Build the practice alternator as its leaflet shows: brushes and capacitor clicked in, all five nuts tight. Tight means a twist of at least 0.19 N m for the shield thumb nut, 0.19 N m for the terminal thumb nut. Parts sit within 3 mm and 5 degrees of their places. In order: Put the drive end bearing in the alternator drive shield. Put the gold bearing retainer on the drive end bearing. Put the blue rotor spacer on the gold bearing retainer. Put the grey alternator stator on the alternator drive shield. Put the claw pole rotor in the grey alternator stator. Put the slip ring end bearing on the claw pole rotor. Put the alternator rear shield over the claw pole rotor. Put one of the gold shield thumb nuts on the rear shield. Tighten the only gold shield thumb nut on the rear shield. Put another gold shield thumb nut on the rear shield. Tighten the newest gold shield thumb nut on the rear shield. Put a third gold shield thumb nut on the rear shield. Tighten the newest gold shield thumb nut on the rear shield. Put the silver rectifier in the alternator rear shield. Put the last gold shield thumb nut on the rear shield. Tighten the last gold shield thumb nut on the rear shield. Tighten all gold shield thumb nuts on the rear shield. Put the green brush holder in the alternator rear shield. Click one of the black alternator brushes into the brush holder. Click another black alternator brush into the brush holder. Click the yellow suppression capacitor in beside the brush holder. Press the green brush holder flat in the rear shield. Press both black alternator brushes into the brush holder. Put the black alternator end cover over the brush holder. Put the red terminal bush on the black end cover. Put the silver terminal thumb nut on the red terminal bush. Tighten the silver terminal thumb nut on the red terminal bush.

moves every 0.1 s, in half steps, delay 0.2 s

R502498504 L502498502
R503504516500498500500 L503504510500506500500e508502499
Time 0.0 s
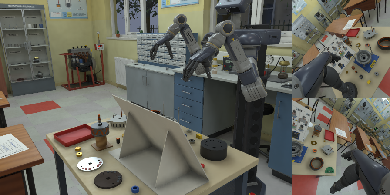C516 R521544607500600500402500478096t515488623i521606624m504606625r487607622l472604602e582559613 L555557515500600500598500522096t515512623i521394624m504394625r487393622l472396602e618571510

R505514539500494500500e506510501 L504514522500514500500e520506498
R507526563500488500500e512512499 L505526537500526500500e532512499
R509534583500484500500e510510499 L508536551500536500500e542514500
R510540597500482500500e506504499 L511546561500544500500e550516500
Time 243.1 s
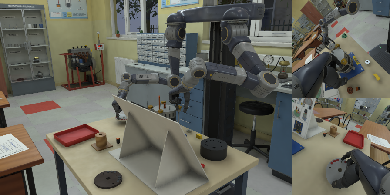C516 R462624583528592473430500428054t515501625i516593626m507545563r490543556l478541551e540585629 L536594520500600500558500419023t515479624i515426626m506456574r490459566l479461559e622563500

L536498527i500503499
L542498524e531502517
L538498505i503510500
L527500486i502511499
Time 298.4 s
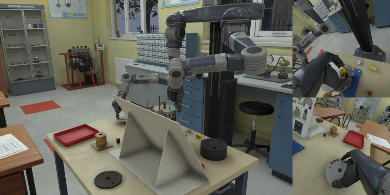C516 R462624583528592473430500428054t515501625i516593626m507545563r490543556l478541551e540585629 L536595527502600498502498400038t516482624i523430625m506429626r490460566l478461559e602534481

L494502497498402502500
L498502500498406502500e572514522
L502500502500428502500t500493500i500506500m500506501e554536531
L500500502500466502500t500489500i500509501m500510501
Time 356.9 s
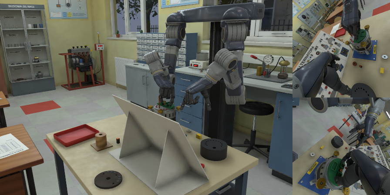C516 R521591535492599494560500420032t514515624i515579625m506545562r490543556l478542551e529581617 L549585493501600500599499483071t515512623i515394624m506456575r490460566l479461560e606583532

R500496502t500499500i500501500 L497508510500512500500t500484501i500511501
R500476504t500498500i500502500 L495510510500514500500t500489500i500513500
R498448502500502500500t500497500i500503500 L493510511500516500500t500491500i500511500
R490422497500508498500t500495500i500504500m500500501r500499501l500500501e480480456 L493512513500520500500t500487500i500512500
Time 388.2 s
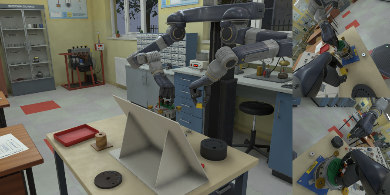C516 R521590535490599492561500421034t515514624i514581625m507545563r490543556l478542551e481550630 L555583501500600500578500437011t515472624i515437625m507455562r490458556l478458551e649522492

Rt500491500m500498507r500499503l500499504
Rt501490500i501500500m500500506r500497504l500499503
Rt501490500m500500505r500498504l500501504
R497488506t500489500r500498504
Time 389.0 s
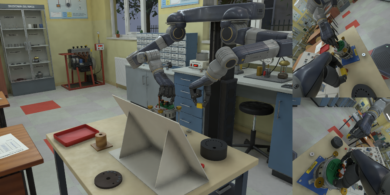C516 R520586536490599492561500420047t515502624i515585625m507543574r490540564l478541558e480548631 L555583501500600500578500437012t515473624i515437625m507455562r490457556l478458551e648522491

R453482576501524494500l501499501e502504589 L448494568498514500500e437494464
R444492587503528492500e513508604 L437492581498514500500e421496459
R442494589503528492500e525508605 L434492585500516500500e409496460
R444496589503526494500l500500501e533506601 L434492585500516502500e401498465
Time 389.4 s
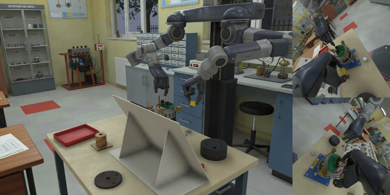C516 R513580546492599493551499414042t515507624i515585625m507543574r490540566l478540558e479548643 L548582510500600500573500432012t515473624i515437625m507455562r490457556l478458551e641521486

R446496590505526494500 L437494583500516502500e394500473
R446494588505528494500 L443494575500514502500e399498481
R444494587505528494500 L452498562500512500500
R451496580505524494500 L466510545502508500500
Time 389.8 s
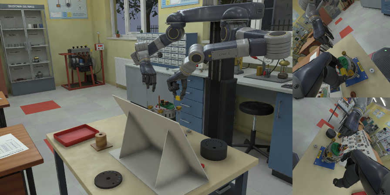C516 R499579568496600497529498404042t515508624i515585625m507543574r490540566l478540560e490549671 L532581531500600500563500423012t515473624i515437625m507455562r490457556l478458551e614520478

R460500565504520496500 L484524525502504502500
R472510544502514498500 L495526510500502502500
R486526523502508500500 L502514502
R497526508
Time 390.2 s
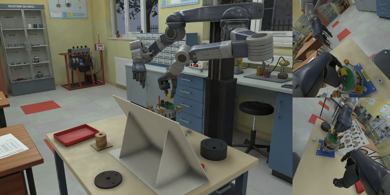C516 R489579584499600499512499401042t515508624i515585625m507543574r490540566l478540560e500550683 L525584539500600500559500419012t515473624i515437625m507455562r490457556l478458551e604523478

R502512502
hold
hold
hold
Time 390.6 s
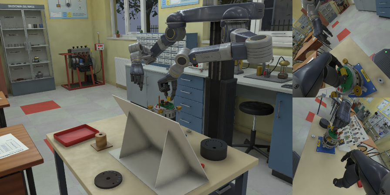C516 R488583586500600500510500400042t515508624i515585625m507543574r490540566l478540560e502552684 L525585539500600500559500419012t515473624i515437625m507455562r490457556l478458551e605523478

R502500500
hold
R502500498
hold
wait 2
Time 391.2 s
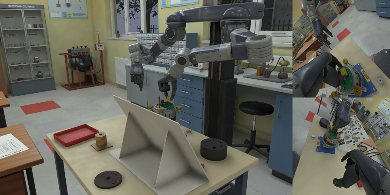C516 R488583586499600500510500400042t515508624i515585625m507543574r490540566l478540560e502552684 L525585539500600500559500419012t515473624i515437625m507455562r490457556l478458551e605523478

L502500500
L500506500498498498500
L500510498498496496500
L500510500
L500510500
L502510500e496498500
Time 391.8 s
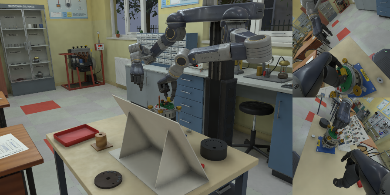C516 R488583586499600500510500400042t515508624i515585625m507543574r490540566l478540560e502552684 L525586539502600499560498420012t515473624i515437625m507455562r490457556l478458551e604523478

L502510500e496498500
L502510500498500500500t502484496
L502510500
L502512500
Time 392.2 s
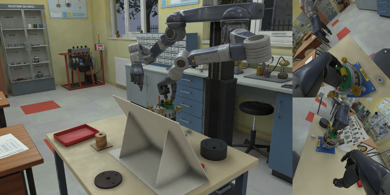C516 R488583586499600500510500400042t515508624i515585625m507543574r490540566l478540560e502552684 L525588538502600499560498420012t515473624i515437625m507455562r490457556l478458551e603523478

L502514500
L504512500
hold
hold
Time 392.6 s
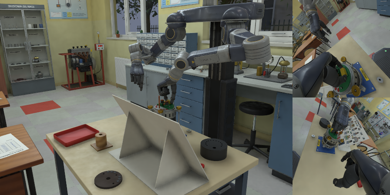C516 R488583586499600500510500400042t515508624i515585625m507543574r490540566l478540560e502552684 L525590539502600499561498420012t515473624i516438625m507455562r490457556l478458551e603524478

L502500500500500500500
hold
R502498500
hold
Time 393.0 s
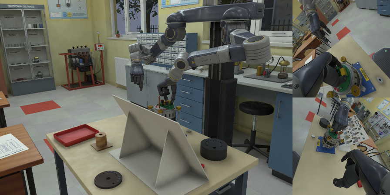C516 R488583586499600500510500400042t515508624i515585625m507543574r490540566l478540560e502552683 L525590539502600499561498420012t515473624i516438625m507455562r490457556l478458551e603524478

L502500500
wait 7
Lt502486497i502512496
Lt501495499i501505499
Lt500501500i500499500
Lt500502500i500498500
Lt500503500i500497500
Lt500503500i500497500
L502498502
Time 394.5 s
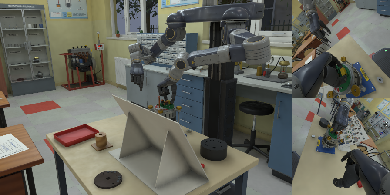C516 R488583586499600500510500400042t515508624i515585625m507543574r490540566l478540560e502552684 L525590538502600499561498420016t515476624i516435625m507455562r490457556l478458551e603524478

Lt500501500i500497500m500501505r500500503l500501501
Li500497500m500501506r500501504l501502505
L502494500i499497500m500500506r500504505l500501504
L502488500m499500506r500502505l500501503
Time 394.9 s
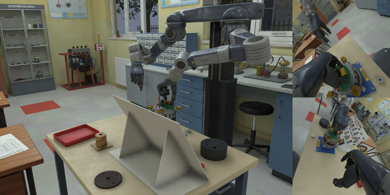C516 R488583586499600500510500400042t515508624i515585625m507543574r490540566l478540560e502552684 L525590539502600499561498420019t515478624i516431625m507456566r490457559l478460553e603524478

L498478496m499500505r500500504l500500502
L493470491t500497500i500502500m500501504r500500504l501501504
L481470484502502502500t500495500i500504500
L474478478502504504500
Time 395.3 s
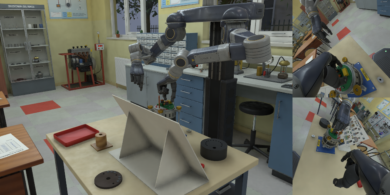C516 R488583586499600500510500400042t515508624i515585625m507543574r490540566l478540560e502552684 L524586537502600499561498420019t515477624i515430625m506456573r490459564l478461557e603522478

L480494480502504502500t500501500i500499500l500500501
L489508489t500496499i501504499
L496510498t500499500i500502500
Lt500497500i500503500
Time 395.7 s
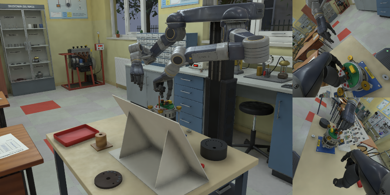C516 R488583586499600500510500400042t515508624i515585625m507543574r490540566l478540560e502552684 L519584534500600500559500419014t515474624i515432625m507457574r490460566l479461559e601524478

Lt501491498i501508498m500500498r500499498l500499498
Lt499500500i499500500m500500501r500499500l501500500
Lt499502501i499498501r500500501l500500501
L502502502t500500501i500500501m499499501r500500501l500500501e496496500
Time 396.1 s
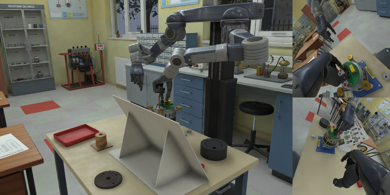C516 R488583586499600500510500400042t515508624i515585625m507543574r490540566l478540560e502552684 L519585534500600500559500419005t516467623i516438624m507457573r490459565l479461558e601524478

L502504502t500502501i500499501e496496500
L504506502i500499500
L504508502
L504510500t500503500
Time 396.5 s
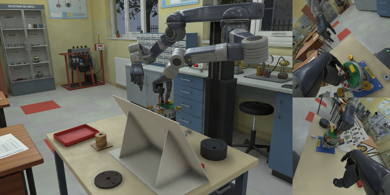C516 R488583586499600500510500400042t515508624i515585625m507543574r490540566l478540560e502552684 L519585534500600500559500419009t515470624i515436625m506456574r490460566l479461559e601524478

L504512500i499498500
L504516500i499498501
L504518500t500503501i499497501
L502500500500500500500t501503501
Li499496501
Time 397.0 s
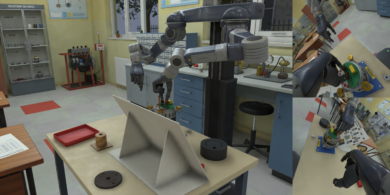C516 R488583586499600500510500400042t515508624i515585625m507543574r490540566l478540560e502552683 L519585534500600500559500419010t514471624i515437625m506456574r490460566l479461559e601524478

Li500496501
Lt500499500i500498500
hold
hold
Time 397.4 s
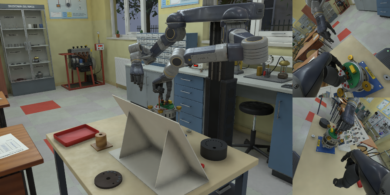C516 R488583586500600500510500400042t515508624i515585625m507543574r490540566l478540560e502552683 L519585534500600500559500419013t515473625i515434626m506456574r490460566l479461559e601524478

L504492500
L504480500t500499500i499500500
L502470500i500501500
L502464502
